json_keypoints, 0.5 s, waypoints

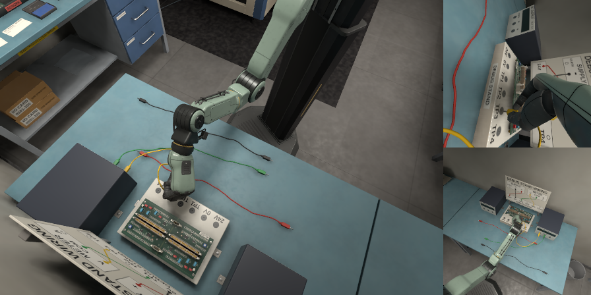R 743 280 92, 63 -8 -77, 12 99 -1, 1, tips 24 42 149, 22 69 150, 8 54 78, -13 51 69. Base. Camera 716 510 816, -26 -36 -90, -86 51 4
{"arm": {"points": [666.9, 290.3, 185.1, 741.2, 270.1, 92.5, 743.8, 290.4, 92.4], "thumb": [23.8, 41.7, 149.0], "index": [21.5, 68.8, 150.4], "middle": [8.3, 53.8, 77.9], "ring": [-13.5, 50.9, 69.4]}, "base": [0.0, 0.0, 0.000]}

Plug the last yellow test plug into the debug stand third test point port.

{"arm": {"points": [669.4, 293.2, 181.0, 741.7, 271.8, 87.2, 744.1, 291.6, 86.7], "thumb": [23.5, 47.5, 146.6], "index": [22.5, 61.9, 148.4], "middle": [8.2, 53.8, 77.5], "ring": [-13.5, 50.9, 69.0]}}
